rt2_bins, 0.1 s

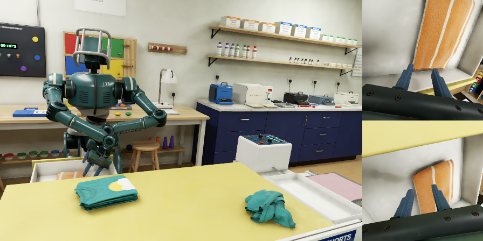R 477 -57 765, -8 -47 -88, 4 -88 47, 41. L 310 -50 764, 2 -47 -88, -3 -88 47, 42. Base. Camera 1730 -149 1368, -89 40 -23, 39 92 8

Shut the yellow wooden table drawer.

0 128 125 135 136 126 128 151 128 127 135 135 128 128 152 128 128 128
